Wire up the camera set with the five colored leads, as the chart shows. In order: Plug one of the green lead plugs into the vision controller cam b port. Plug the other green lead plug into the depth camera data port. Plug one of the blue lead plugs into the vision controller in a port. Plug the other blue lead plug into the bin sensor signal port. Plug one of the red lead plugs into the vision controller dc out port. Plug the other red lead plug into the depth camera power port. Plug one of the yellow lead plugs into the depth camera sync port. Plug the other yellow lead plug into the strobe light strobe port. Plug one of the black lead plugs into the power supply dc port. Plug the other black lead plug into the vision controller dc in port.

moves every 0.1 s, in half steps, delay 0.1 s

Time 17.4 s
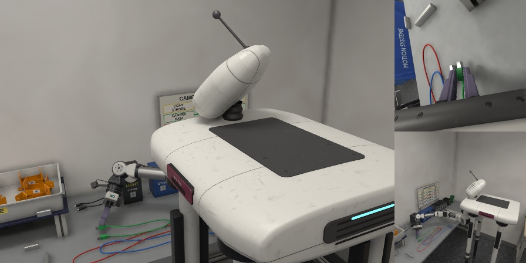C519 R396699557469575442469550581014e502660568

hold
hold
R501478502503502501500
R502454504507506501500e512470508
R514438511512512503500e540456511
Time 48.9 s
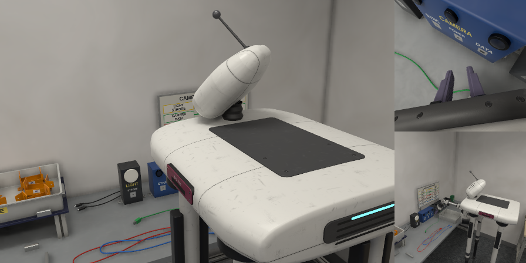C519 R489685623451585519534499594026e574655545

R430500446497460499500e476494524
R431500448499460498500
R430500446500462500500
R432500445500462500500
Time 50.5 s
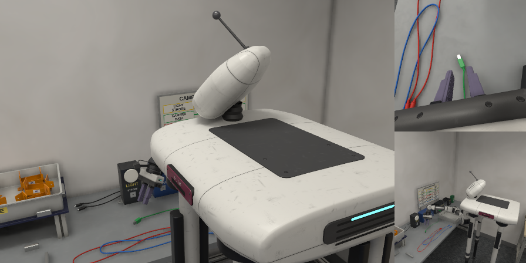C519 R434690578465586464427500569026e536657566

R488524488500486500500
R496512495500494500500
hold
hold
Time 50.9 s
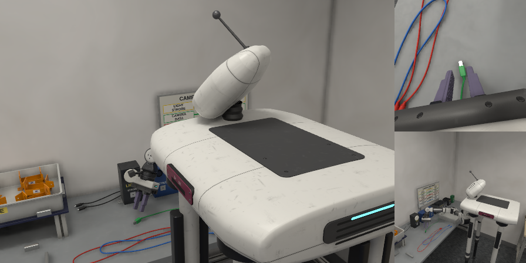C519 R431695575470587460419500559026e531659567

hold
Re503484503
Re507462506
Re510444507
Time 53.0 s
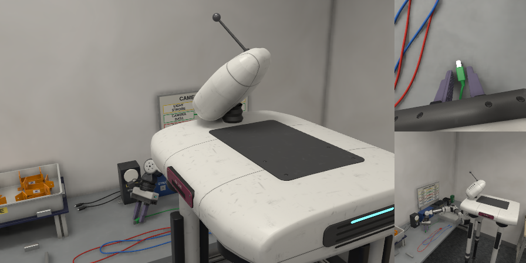C519 R430707574471587459419501559026e532650568

hold
hold
hold
hold
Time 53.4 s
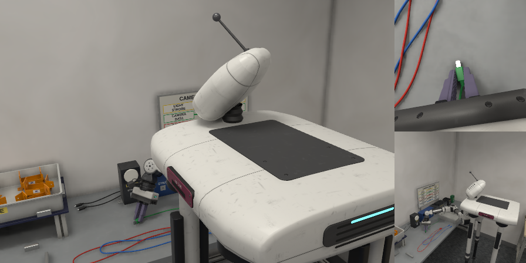C519 R430707574471587459419501558013e532650568

hold
hold
R503488501500506500500
R505478502500512500500e520482496
R511480504500522500500e532480492
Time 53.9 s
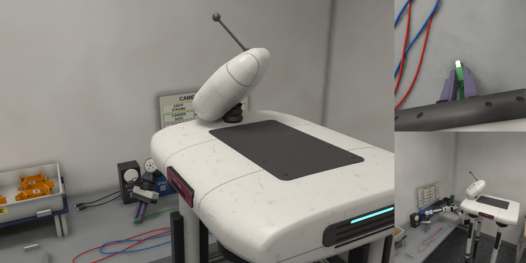C519 R430705574470587460421501561013e532650568

R516490506498530501500e541492488
R518498505498534501500e546494486
R518500505501536502500
R518500505501536502500
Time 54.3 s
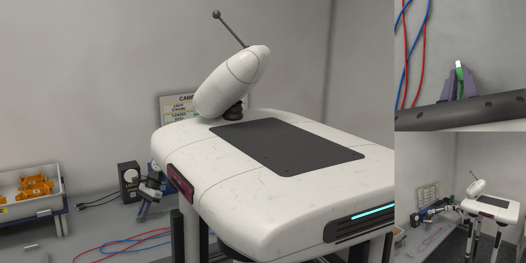C519 R433703575462586467436501577013e540647566

R518498507500536500500
R518500507500534500500
R519500504500534500500e533482485
R519500504500536500500e537472484
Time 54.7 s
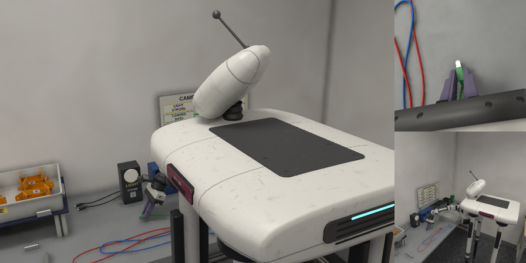C519 R437704576454586479459501591013e549645563

R520498506500536500500e532476484
R521498508500534500500e530480484
R520500506500534500500
R520500506500536500500
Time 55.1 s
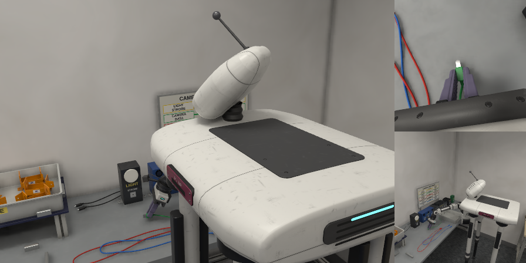C519 R442703578450586492485500599013e556640559

R520500506500536500500
R519502504500534500500e518478487
R518506505500530500500e511478491
R513512505500522500500
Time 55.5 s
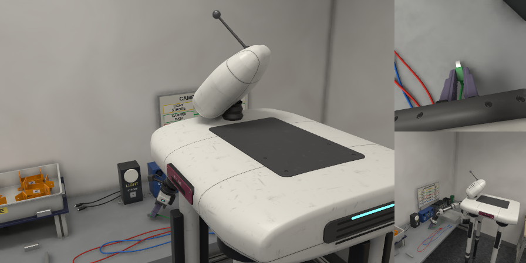C519 R446704579450586505511500599013e561636556

R508518503500514500513
R503512501
R502504499
hold
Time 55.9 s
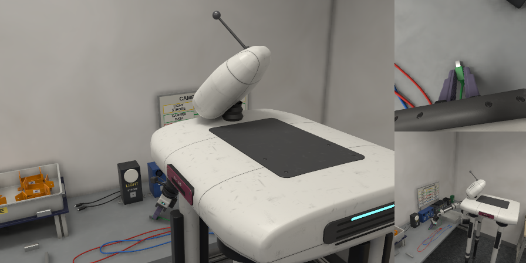C519 R447706580451586510520500598023e562635556

R500498500
R499484503497498499500
R500470504492496501500
R500472509484490503500
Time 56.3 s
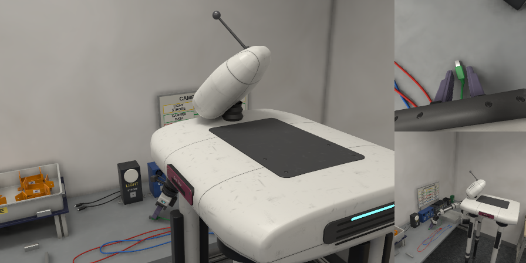C519 R447704580451587508519502598026e562635555

R499482513475486502500
R498488514470482502500
R499490513470482502500
R499490513470482502500
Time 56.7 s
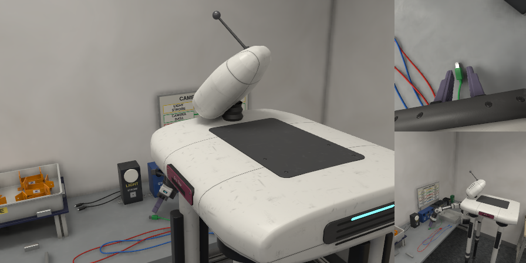C519 R447700583449585486508520598026e561639557

R499490513470482500500e463524521
R499490513470482500500e461518520
R500490511473484499500
R501494508479488498500
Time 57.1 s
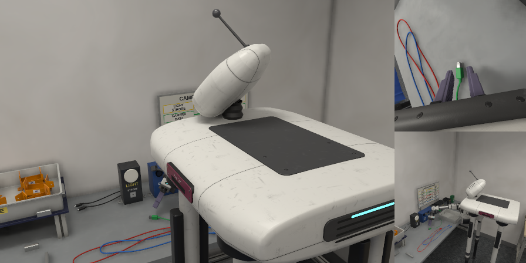C519 R447697585452579461494542591026e553645561

R501496506484492498500
hold
hold
R500500500
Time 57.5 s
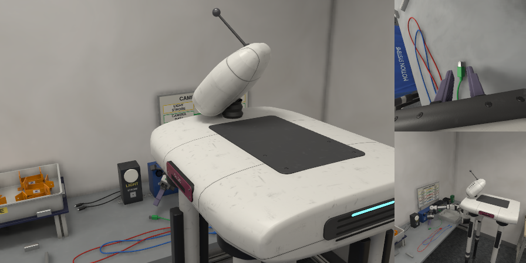C519 R447696586455575451490550586026e548647563

hold
R500502500500500500496
R501506493500506500500
R502512486502514499500
R503518481504522500500
R502520479503526501500
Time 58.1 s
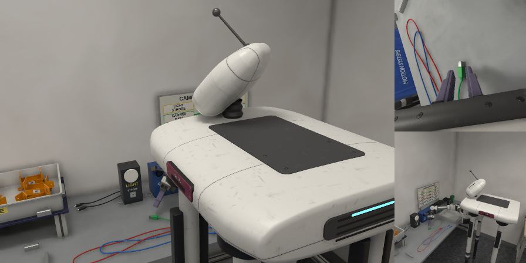C519 R448698585453575454495550587022e550648562

R500520480503522501500
R498520486502516499500e519498489
R495522489500508500500e510502493
R495522494e503510497
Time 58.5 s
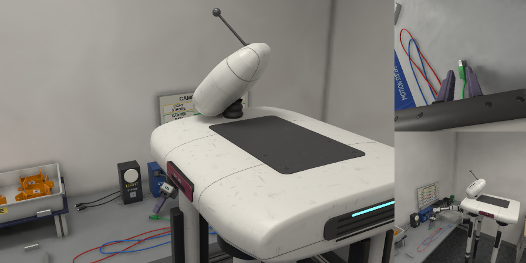C519 R447702581446576464509548587022e557649558

R497514497e498504501
Re500502500
hold
R500500500500500500496
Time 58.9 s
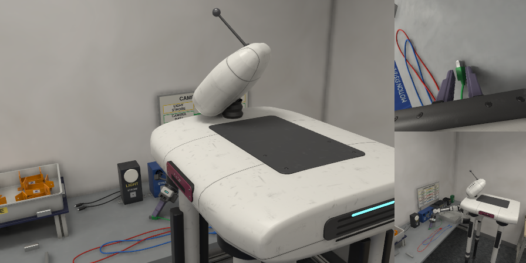C519 R447705580446576464510548587022e557650558

hold
hold
R500500500500500500496
R500498500500500500496
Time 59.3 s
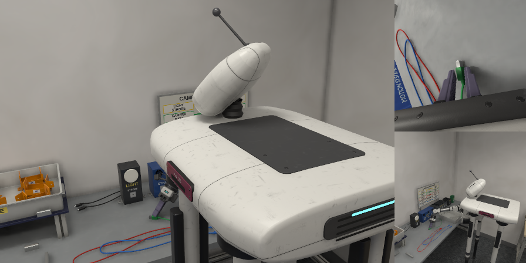C519 R447705580446576464510548587018e557650558

R500500500500500500496
hold
R500500500500500500496
hold
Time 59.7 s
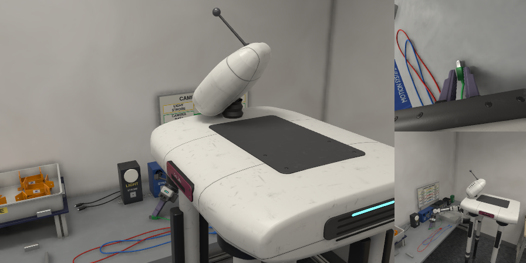C519 R447705580446576464509548587015e557650558

hold
R500500500500500500505
R500488500
R500476500
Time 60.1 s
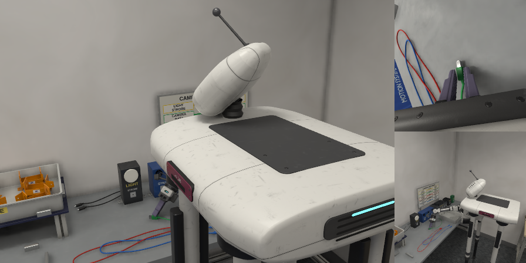C519 R447705580446576464510548587015e557650558

R500470500
R500472500
R500484500
hold
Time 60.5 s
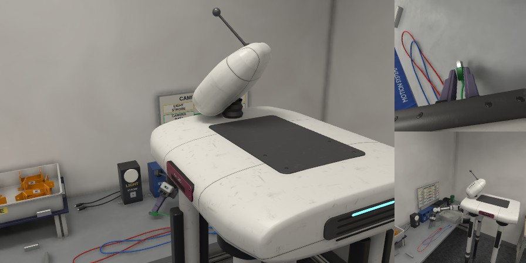C519 R447699580446576464510548587014e558648558

hold
R501480502506504499500e504474500
R501460508512508497500
R507454516520512496500
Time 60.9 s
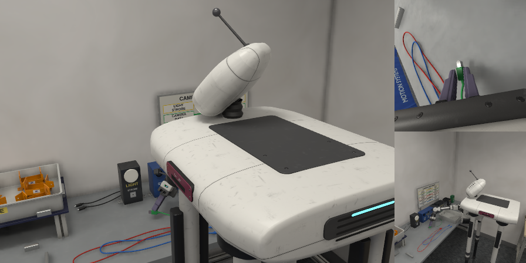C519 R447698580445577466511546588014e558646558

R511462526527516497500
R516474530531518495500
R517484534530518493500e519438483
R520492535531518491500e511438486
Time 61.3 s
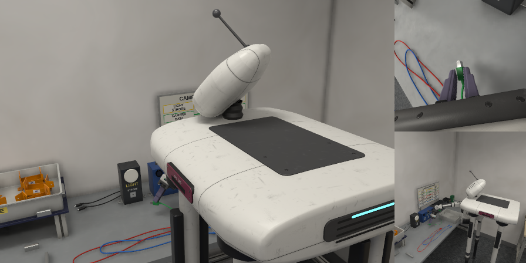C519 R449690584445582484520532593014e563635555

R522496534530518489500e505438487
R522498534530520489500
R522502534530520489500
R520500535529518487500
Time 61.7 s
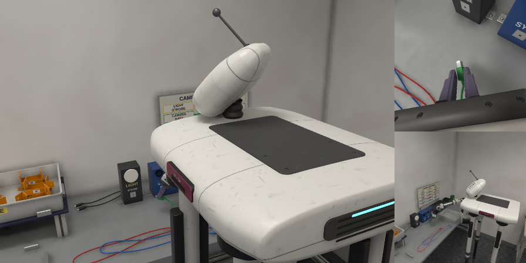C519 R453689592451587510535509593014e564621552

R522500534527518486500
R524500533527518486500e486476502
R524502535528518483500e491502509
R524500535528520483500
